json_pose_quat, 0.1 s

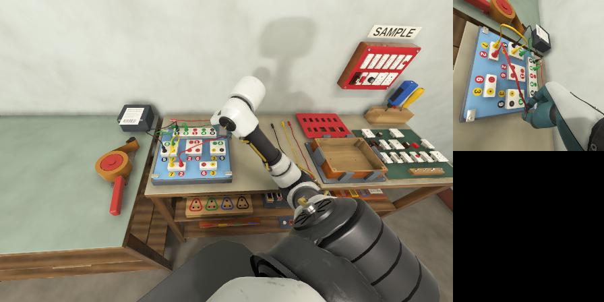R 426 -340 137, -8 -29 -95, 93 32 -18, 0, tips 15 40 125, 16 56 126, 7 45 65, -10 42 59, -22 41 53. Base. Head -38 46. Camera 95 -54 578, 48 -42 -77, -61 -79 5
{"arm": {"position": [0.426, -0.340, 0.137], "rotation": [0.049, 0.565, 0.811, -0.143], "gripper": 0.000, "thumb": [0.015, 0.040, 0.125], "index": [0.016, 0.056, 0.126], "middle": [0.007, 0.045, 0.065], "ring": [-0.010, 0.042, 0.059], "little": [-0.022, 0.041, 0.053]}, "base": [0.000, 0.000, 0.000], "head": [-0.662, 0.806]}

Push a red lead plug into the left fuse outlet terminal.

{"arm": {"position": [0.428, -0.334, 0.152], "rotation": [-0.029, 0.512, 0.851, -0.113], "thumb": [0.016, 0.049, 0.122], "index": [0.017, 0.048, 0.124], "ring": [-0.010, 0.042, 0.058]}}
